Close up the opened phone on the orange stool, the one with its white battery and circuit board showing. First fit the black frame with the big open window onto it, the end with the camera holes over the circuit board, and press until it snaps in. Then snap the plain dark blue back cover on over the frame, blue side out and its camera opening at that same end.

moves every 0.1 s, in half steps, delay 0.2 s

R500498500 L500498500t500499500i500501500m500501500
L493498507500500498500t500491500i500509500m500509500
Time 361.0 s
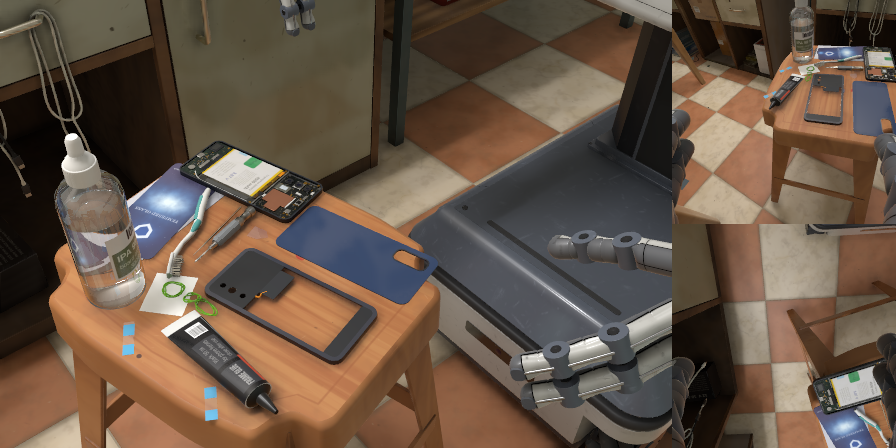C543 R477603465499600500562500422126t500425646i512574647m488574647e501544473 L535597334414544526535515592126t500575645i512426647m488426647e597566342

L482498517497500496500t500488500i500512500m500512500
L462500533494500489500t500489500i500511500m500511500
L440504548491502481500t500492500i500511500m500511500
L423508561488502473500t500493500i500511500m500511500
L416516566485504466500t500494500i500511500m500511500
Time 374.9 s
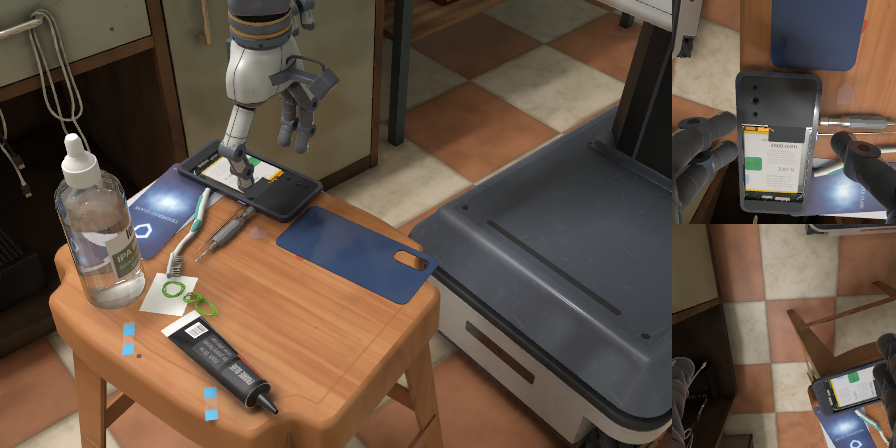C543 R476603465499600500562500422126t500425646i512574647m488574647e500544472 L484625410499600500444499417067t500543646i512459647m488459647e512561412

L568506434
L557508446
L537508463500500498500
L523508479
L511504490
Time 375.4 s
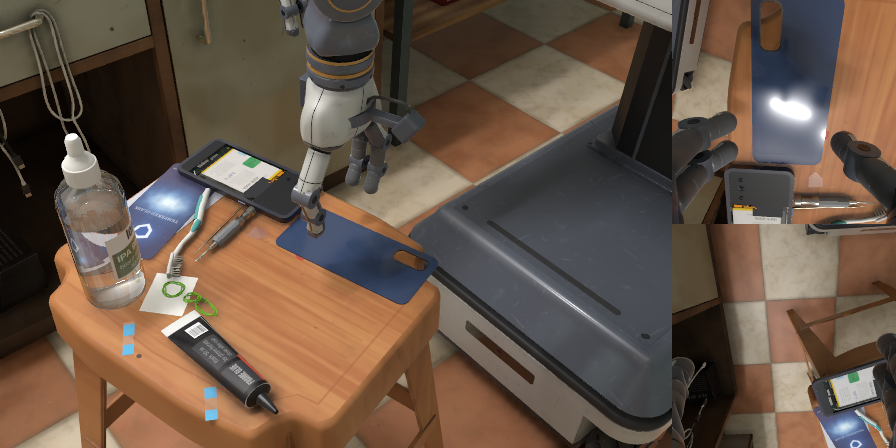C543 R476603465499600500562500422126t500425646i512574647m488574647e500544472 L501626394499600500444500417067t500543646i512459647m488459647e526562400

hold
hold
hold
hold
L500514500
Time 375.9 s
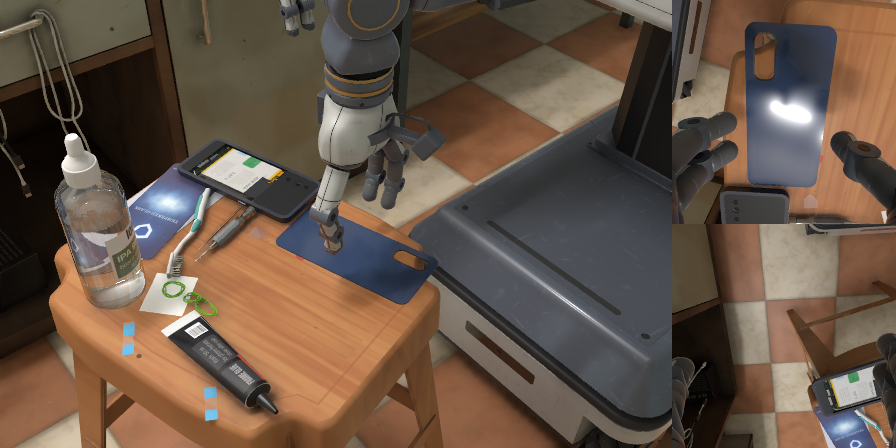C543 R476603465499600500562500422126t500425646i512574647m488574647e500544472 L503627392500600500444500417067t500543646i512459647m488459647e527563399

L500530500
L500534500
L498528500
L500522500
L500518500
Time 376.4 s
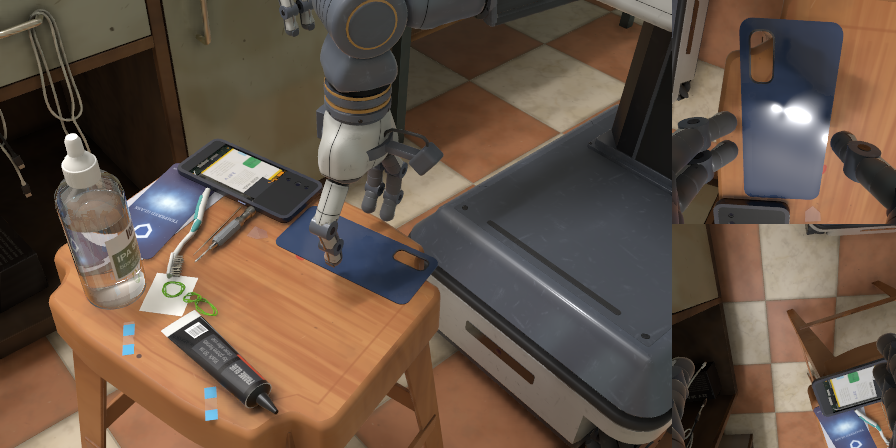C543 R476603465499600500562500422126t500425646i512574647m488574647e500544472 L503632392500600500444500417067t500543646i512459647m488459647e527568399

L500510500
L502506500
hold
hold
hold
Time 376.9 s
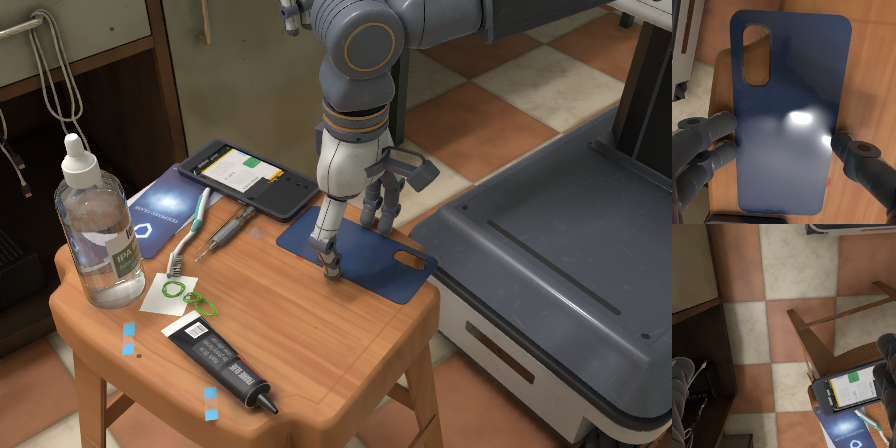C543 R476603465499600500562500422126t500425646i512574647m488574647e500544472 L503636392500600500444500417067t500543646i512459646m488459646e527571399

hold
Lt500495500i500505500m500505500
hold
hold
Lt500495500i500505500m500505500
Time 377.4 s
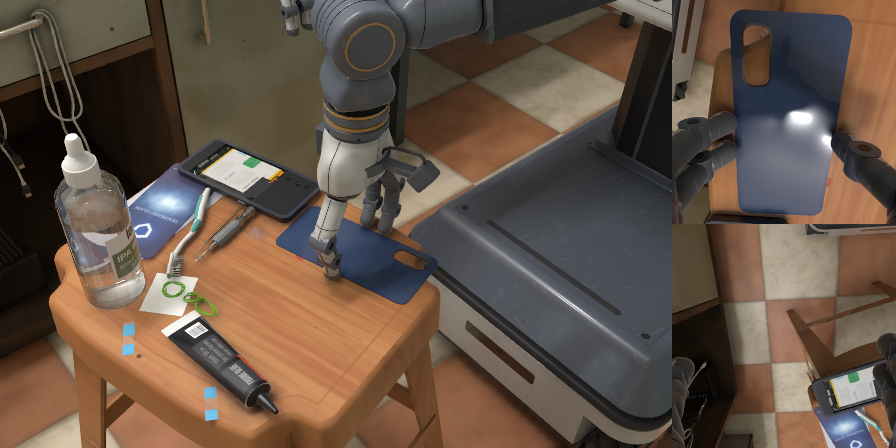C543 R476603465499600500562500422126t500425646i512574647m488574647e500544472 L503636392500600500444500417065t500542646i512460646m488459646e527571399

Lt500495500i500505500m500505500
Lt500495500
Lt500495500i500505500m500505500
Lt500495500i500505500m500505500
Lt500495500i500505500
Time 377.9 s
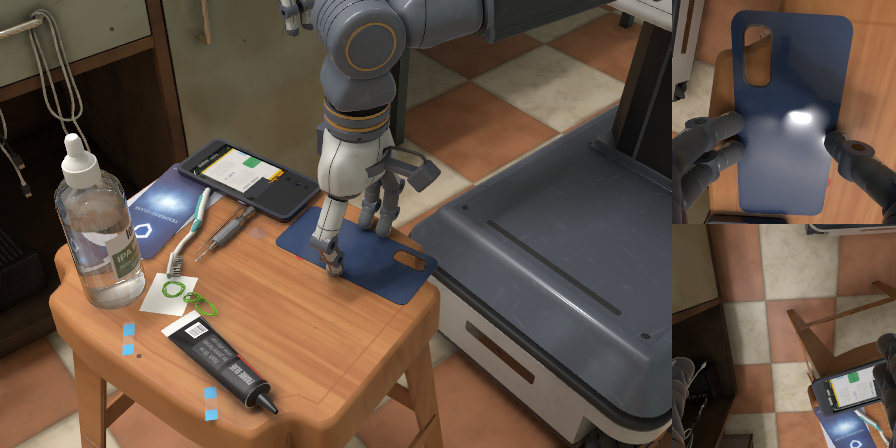C543 R476603465499600500562500422126t500425646i512574647m488574647e500544472 L503636392500600500444500417056t500537646i512464646m488464646e527571399

Lt500497500i500502500m500502500
Lt500493499i500505500m500504500
Lt500490498i500507499m500507499
hold
hold
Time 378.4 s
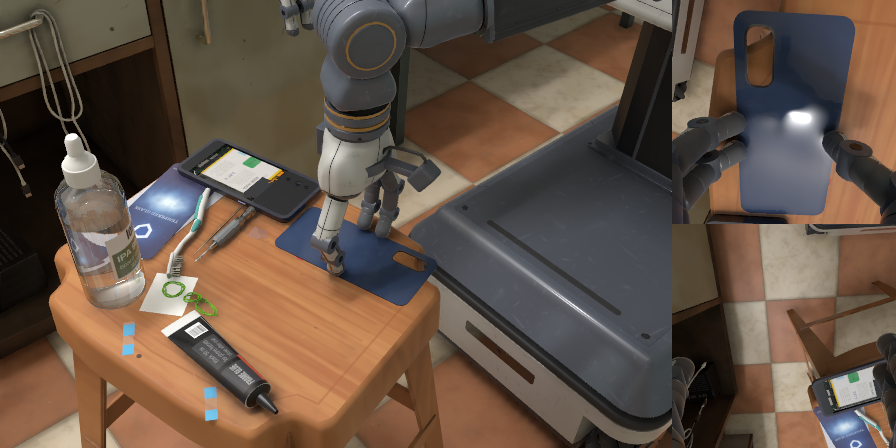C543 R476603465499600500562500422126t500425646i512574647m488574647e500544472 L503636392500600500444500417055t500537646i512465647m488465647e527571399

L506500497t500490498
L509496495
L509486495
L505476495
L502468498
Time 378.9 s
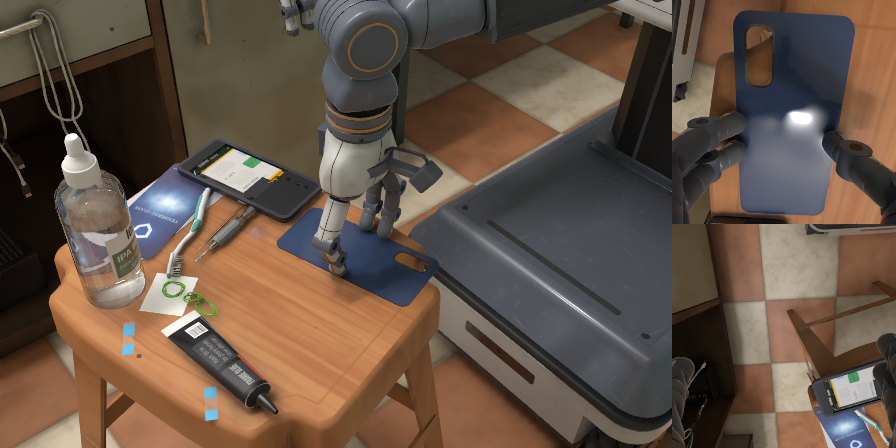C543 R476603465499600500562500422126t500425646i512574647m488574647e500544472 L504636391500600500444500417054t500536646i512465647m488465647e528570398

L502466500
L502476500
hold
L500496500
hold
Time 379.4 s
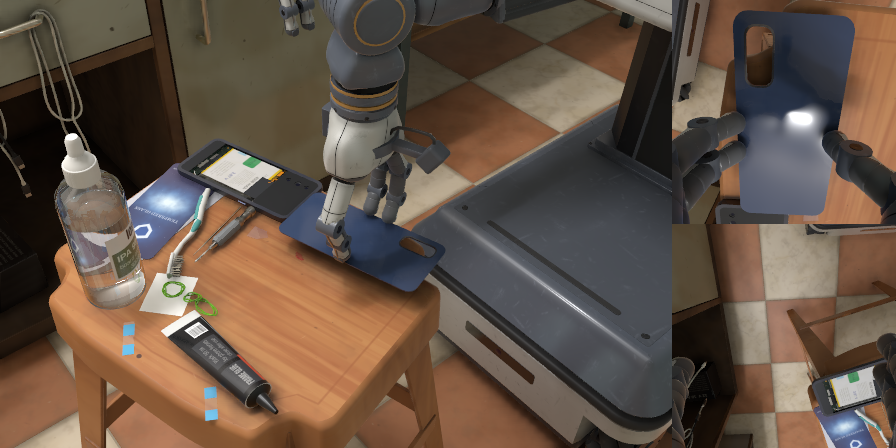C543 R476603465499600500562500422126t500425646i512574647m488574647e500544472 L504629390500600500444500417054t500536646i512465647m488465647e528565398

hold
hold
hold
L491496507
L478492517
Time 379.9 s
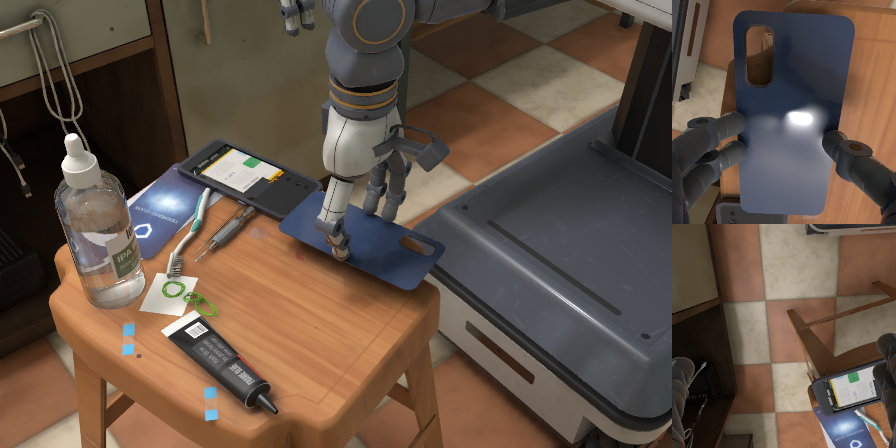C543 R476603465499600500562500422126t500425646i512574647m488574647e500544472 L504629391500600500444500417054t500536646i512465647m488465647e528565398

L458490534
L442488548
L427490560
L420494565500500502500
L416498568
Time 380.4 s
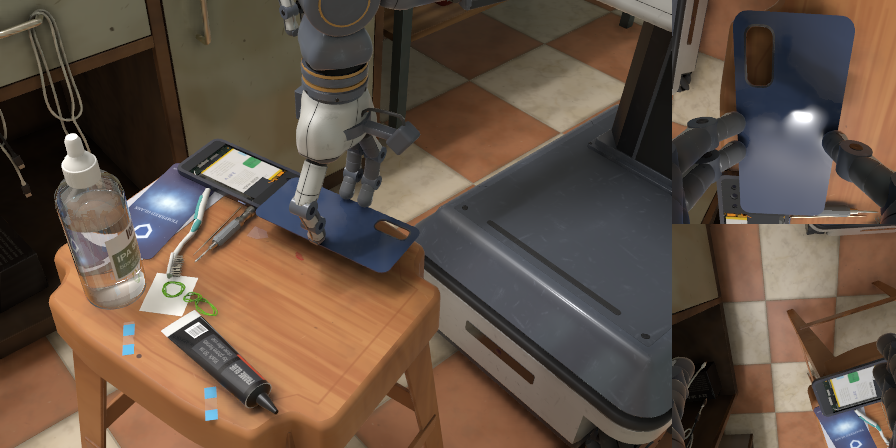C543 R476603465499600500562500422126t500425646i512574647m488574647e500544472 L494627398500600500444500417054t500536646i512465647m488465647e517564405

L420500565
L431502558500500502500
L446504546499500504500
L464508531
L478508519
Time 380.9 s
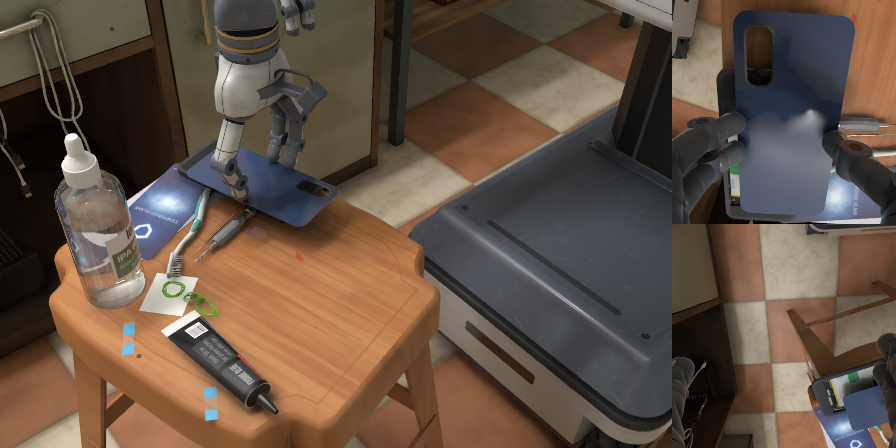C543 R476603465499600500562500422126t500425646i512574647m488574647e500544472 L474628414499600500444500417054t500536646i512465647m488465647e499565418

L491504507
hold
L502498500
hold
L502498500
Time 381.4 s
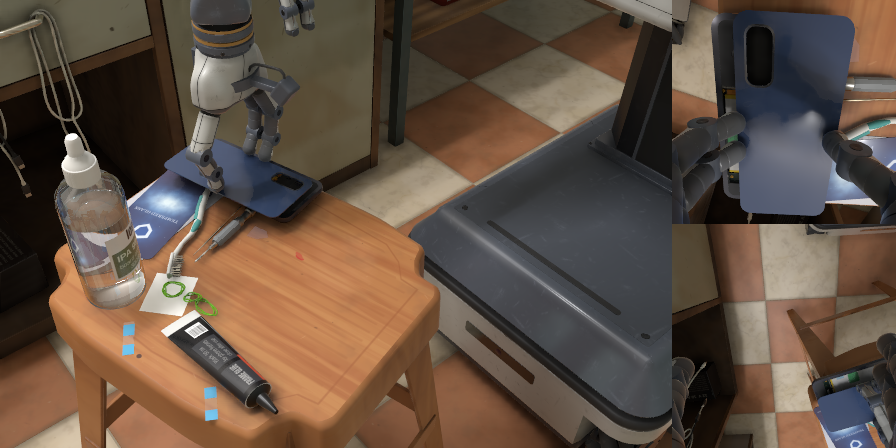C543 R476603465499600500562500422126t500425646i512574647m488574647e500544472 L470630418498600499444498417054t500536646i512465647m488465647e496566420

L505502505
L510506513
L513508519
L513508519
L510506513
L507504505
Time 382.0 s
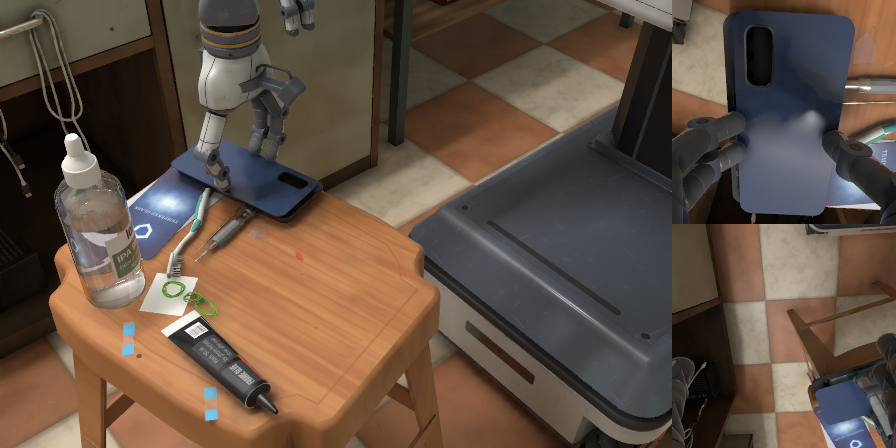C543 R476603465499600500562500422126t500425646i512574647m488574647e500544472 L472632421498600499444498417054t500536646i512465647m488465647e498568423

L502504502
L502504500
L502504500
L502504500
hold
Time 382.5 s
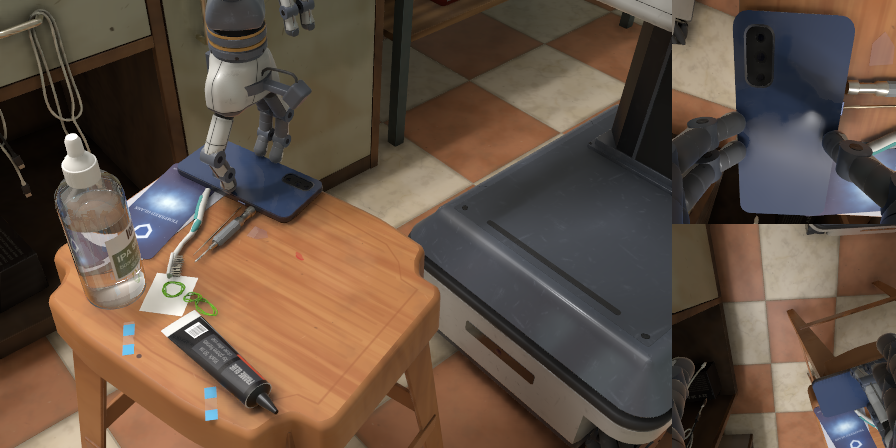C543 R476603465499600500562500422126t500425646i512574647m488574647e500544472 L473633422498600499444498417054t500536645i512465647m488465647e499569423

L500502500
L500498500
L500494500
hold
hold
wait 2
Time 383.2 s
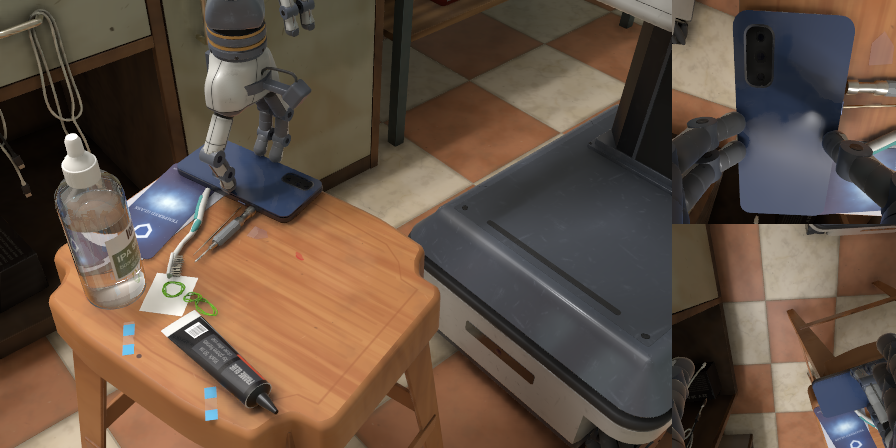C543 R476603465499600500562500422126t500425646i512574647m488574647e500544472 L473633422498600499444498417054t500536645i512465647m488465647e499569423

hold
L502500500
L502504500
L502506500
L500506500
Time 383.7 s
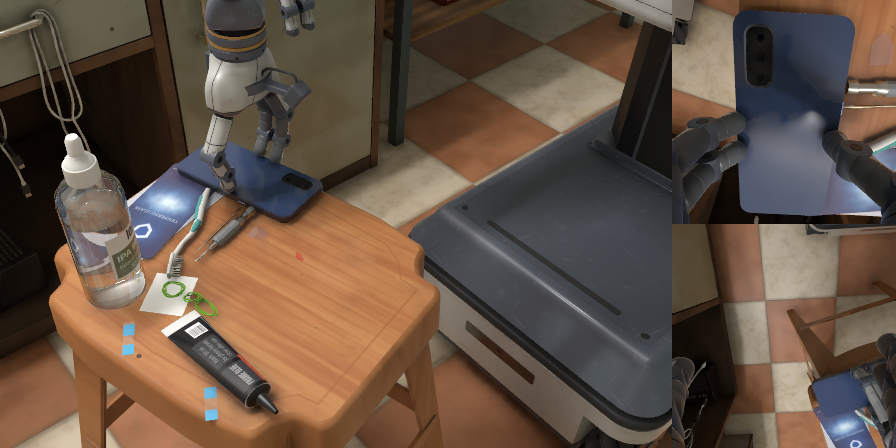C543 R476603465499600500562500422126t500425646i512574647m488574647e500544472 L473633422498600499444498417054t500536645i512465647m488465647e499569423

hold
L502508500
hold
hold
L500510500
hold
L502512500
L502514500
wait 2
L502508500
L502502500
L502498500
L502494500
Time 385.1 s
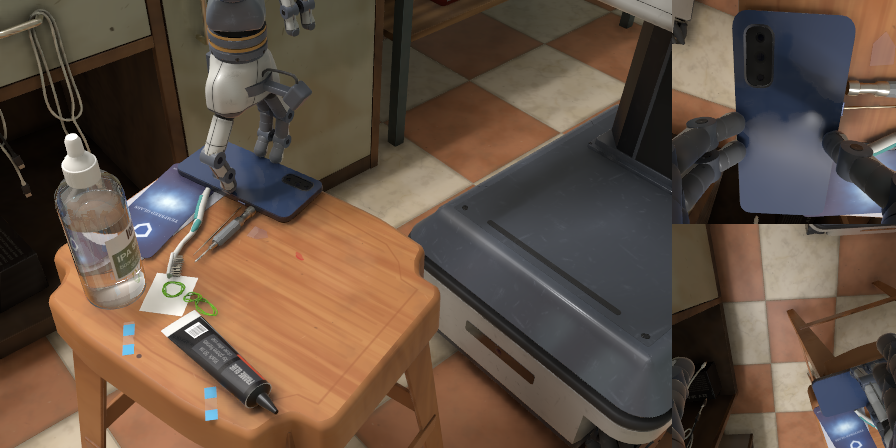C543 R476603465499600500562500422126t500425646i512574647m488574647e500545472 L473633422498600499444498417055t500536645i512465646m488465646e499569423

hold
L500494500
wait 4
L502494500t500492499i500506499m500506499
L502490500t500501500i500498500m500498500
L502480498t500512500i500488500m500488500
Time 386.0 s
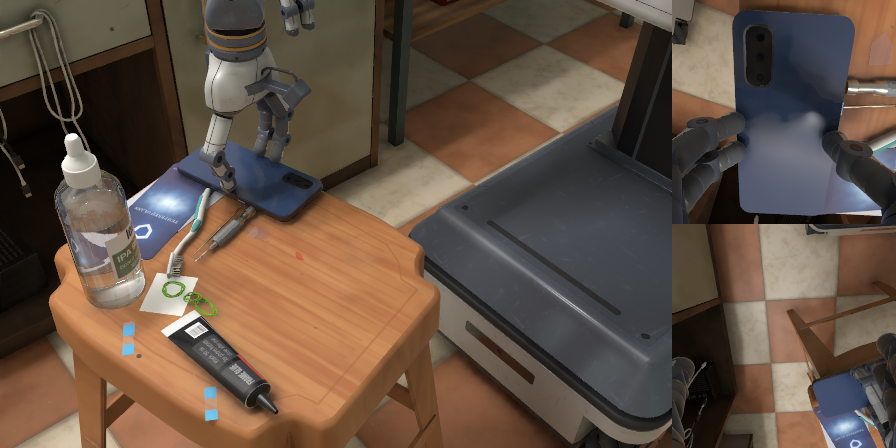C543 R476603465499600500562500422126t500425646i512574647m488574647e500544472 L473633422498600499444498417055t500536645i512464647m488464647e499569423

L503466496t500515500i500485500m500485500
L510444483499496506500
L516428466494490517500
L527424444490482534500
L535430429486478546500
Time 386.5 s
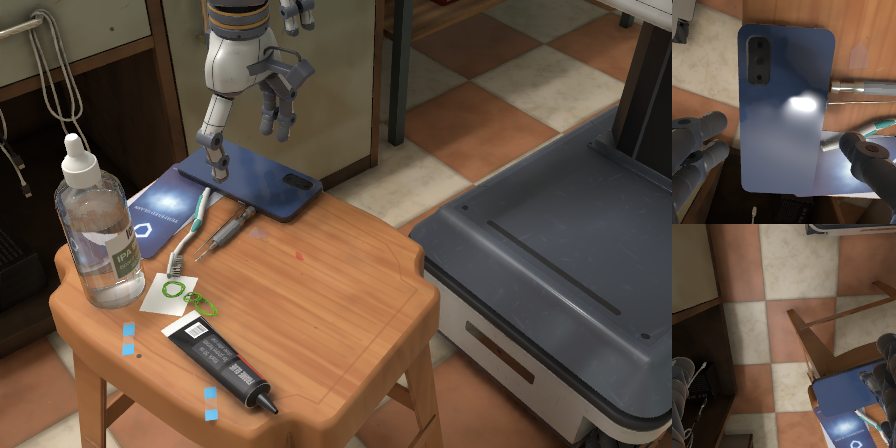C543 R476603465499600500562500422126t500425646i512574647m488574647e500544472 L474622418493600498447494415083t500550645i512450647m488450647e504560421

L543440414487478552500
L542450408487480552500
L544462403490482546500
L542470404493486537500
L537476412496490529500
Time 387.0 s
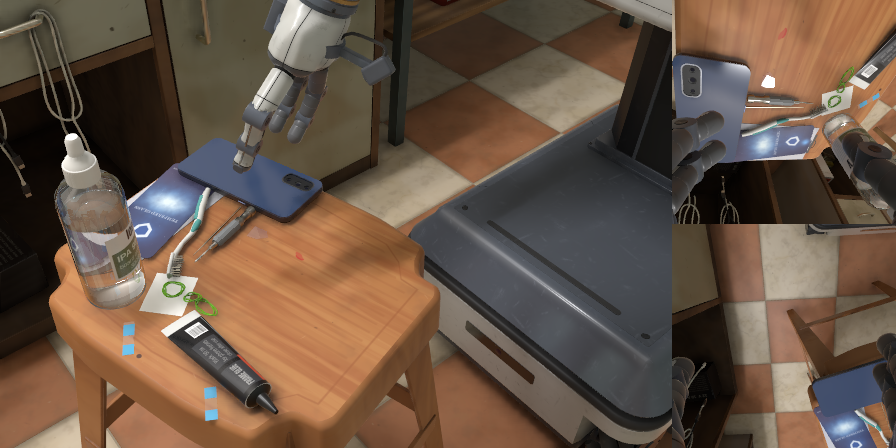C543 R476603465499600500562500422126t500425646i512574647m488574647e500544473 L483608396455587483472468410084t500551645i512450647m488450647e536554411

L531482427497492521500
L523488448498496512500
L516492466497498506500
L508496483
hold
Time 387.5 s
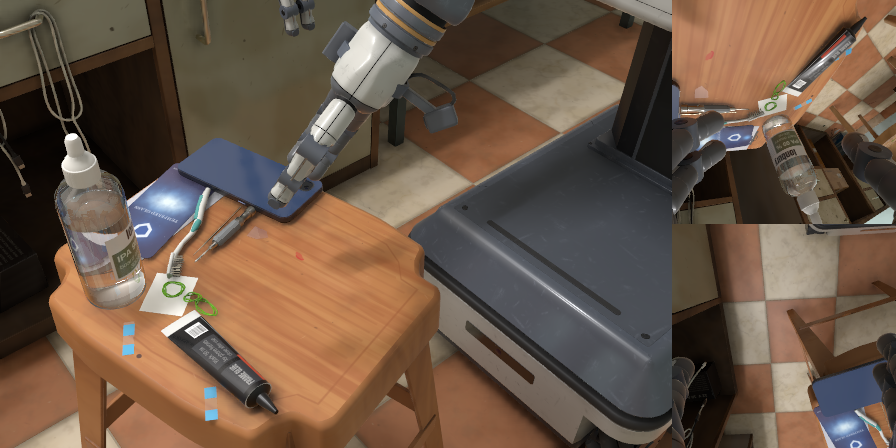C543 R476603465499600500562500422126t500425646i512574647m488574647e500544472 L490604379442578478483461409084t500551645i512450647m488450647e549555401

hold
hold
hold
hold
L502496500
